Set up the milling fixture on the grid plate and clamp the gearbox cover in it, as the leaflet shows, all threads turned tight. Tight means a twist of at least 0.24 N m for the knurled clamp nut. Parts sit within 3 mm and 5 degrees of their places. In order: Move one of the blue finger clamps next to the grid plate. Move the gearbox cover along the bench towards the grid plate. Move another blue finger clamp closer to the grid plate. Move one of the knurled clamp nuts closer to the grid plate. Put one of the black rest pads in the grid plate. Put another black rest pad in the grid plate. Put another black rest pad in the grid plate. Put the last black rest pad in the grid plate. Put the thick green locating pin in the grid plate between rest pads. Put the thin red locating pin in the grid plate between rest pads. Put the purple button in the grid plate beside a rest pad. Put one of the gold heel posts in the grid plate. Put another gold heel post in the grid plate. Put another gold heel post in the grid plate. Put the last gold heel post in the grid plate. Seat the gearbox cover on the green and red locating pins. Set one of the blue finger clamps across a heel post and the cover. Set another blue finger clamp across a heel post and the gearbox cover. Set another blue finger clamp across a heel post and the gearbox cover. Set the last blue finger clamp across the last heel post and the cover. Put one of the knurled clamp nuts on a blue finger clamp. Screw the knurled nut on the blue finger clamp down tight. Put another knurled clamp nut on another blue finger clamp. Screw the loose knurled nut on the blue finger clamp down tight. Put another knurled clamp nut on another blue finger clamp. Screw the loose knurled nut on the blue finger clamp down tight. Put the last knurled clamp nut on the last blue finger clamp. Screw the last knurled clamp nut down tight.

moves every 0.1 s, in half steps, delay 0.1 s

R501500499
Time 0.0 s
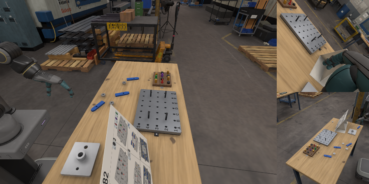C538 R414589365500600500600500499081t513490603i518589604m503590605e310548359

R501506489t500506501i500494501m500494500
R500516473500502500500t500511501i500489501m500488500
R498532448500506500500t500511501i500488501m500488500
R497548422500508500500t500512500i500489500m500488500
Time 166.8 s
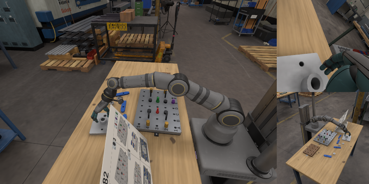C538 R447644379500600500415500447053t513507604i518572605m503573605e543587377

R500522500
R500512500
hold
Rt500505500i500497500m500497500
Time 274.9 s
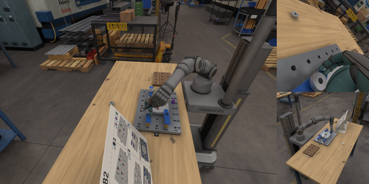C538 R512637384500600500478500598046t513510604i520569606m505569605e571583419

R499496501499404501500
R501496501499394501500
R500498500500392500500
R501498501500392500500
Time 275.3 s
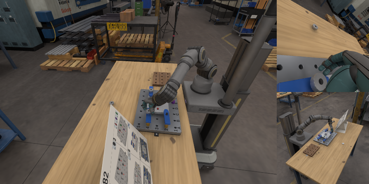C538 R511636384500600500438500578046t513510604i520569606m505569605e575570426

R501498501500390500500
R501498501500390500500
R500500500500390500500e524464568
R500498500499398501500
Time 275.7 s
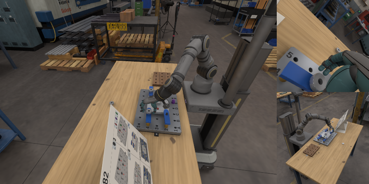C538 R512636384500600500402500519046t513510604i520569606m505569605e583558440

R500498500499426501500
hold
hold
hold
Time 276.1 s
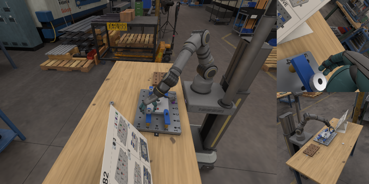C538 R512636384500600500402500479046t513510604i520569606m505569605e584556446

hold
hold
R500502503500458497500
R501502501500414497500
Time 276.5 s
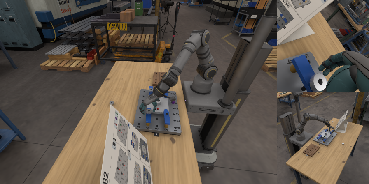C538 R512636383500600500403500478046t513510604i520569606m505569605e584556446

R500502503500382500500e435534604
R499498501499370501500
R499492501496368501500
R500490500494366500500
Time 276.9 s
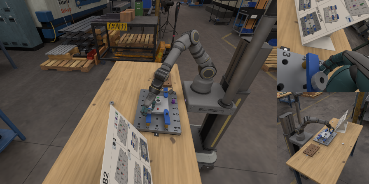C538 R511637384501600502442502418049t515508604i516572605m505569605e570565464

R504490499494364500500t498503500i504500500
R512492495496362498500t499510499i505495500m500496499
R522492494496360498500t500517498i506491500m501492499
R531492493496364496500t501520497i507489500m501490498
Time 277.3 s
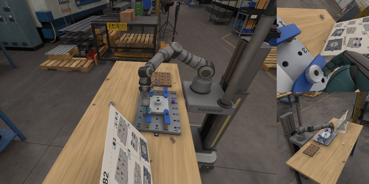C538 R510637384500600501504501400042t513514604i515571605m504567605e559582470

R510500505497404497500t499493501i503500500m501503501
R503504500499446496500t500489501
R504502499t499487500
Rt499494500i500502500
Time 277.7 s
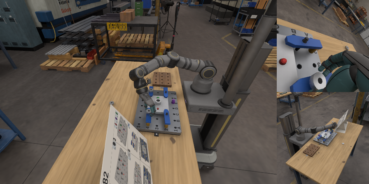C538 R512636383500600499553499415042t513512605i520568605m505567605e553594459

Rt500499500
hold
Rt500506500i500495500m500495500
Rt500506500
Ri500495500m500495500
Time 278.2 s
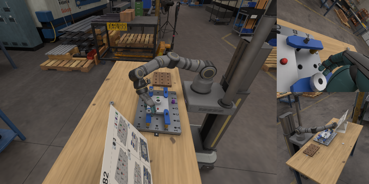C538 R512636384501600500554500416042t513511605i520566605m505566606e552595458

Rt500504500i500495500m500495500
Rt500504500i500495500m500495500
Rt500504500i500495500m500495500
Rt500504500i500495500m500494500
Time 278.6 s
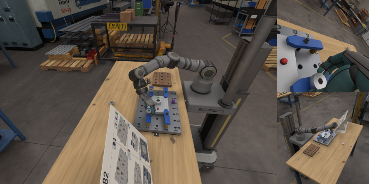C538 R512636384501600500554500416031t513516605i520560605m505560605e552594458

Rt500499500i500495500m500494500
Rt500499500i500495500m500499500
Rt500508498i500497499m500496498
Rt502525493i499491497m499489495
Rt504537485i498484494m499483492
R499498501500516500500t503530490i498487496m499485494
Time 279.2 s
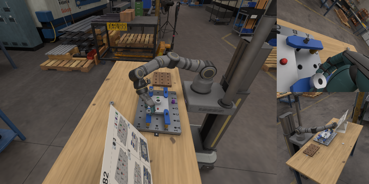C538 R512637383501600500554500416025t513518604i520556605m505556605e552595458

R499498501500546500500i497486496e510480550
R499498501500574500500
R499498501499590501500t503531488i497485495m500484493
R497498500499596501500t507534486i497483494m500482492
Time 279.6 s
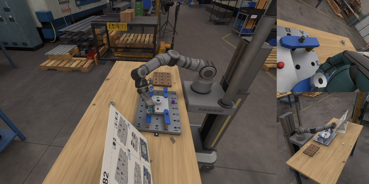C538 R512637384500600500530500405023t509520604i521555605m505556605e555589467

R496498501500598500500t510537483i497482493m499480491e549418539
R496498501500588500500t514539482m498479490
R497498503499568499500t516538482i496482492
R501496501499550501500t517537482i495481491m502483491
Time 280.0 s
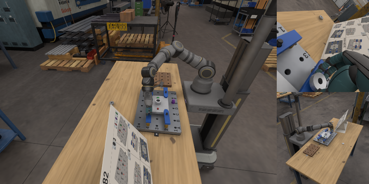C538 R512637383500600500483500401019t504522603i522554605m502553605e561580471

R503496500499538501500i494478490m504487493
R504498499500536500500
R509496498500534500500t518534483i494477490
R509498498501544499500
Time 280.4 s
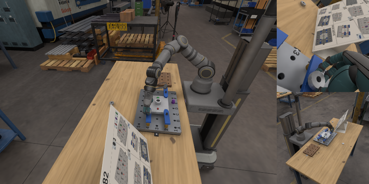C538 R511637384500600499458499409015t504525602i523555605m503550603e566572470

R509498498501562499500t520534482i493477489m501488494
R510498496501580499500i490476488
R512496495500592500500
R513494494500596500500t512529485i499481493m500491495e571454403
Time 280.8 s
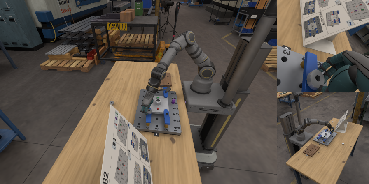C538 R510637385501600500432501427009t504529602i518555605m505546602e574562461

R516492488499596501500t511527485i500478492m499490496e552474415
R515490487500588503500e530492432
R513490485500574503500t513520490i500478492
R513492485500560503500t513520489i502479492m498488494
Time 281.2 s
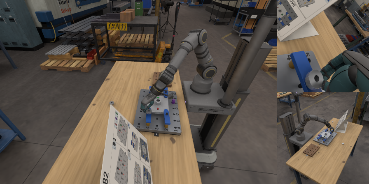C538 R510637386501600500402501478000t503541597i514550604m506543602e583556445

R515494487501552501500t513520489i501479491m498487493
R515496487501548501500t513520488i497478490m497484492
R515496487500546500500t513520488m497483491
R515496487500546500500i496478490
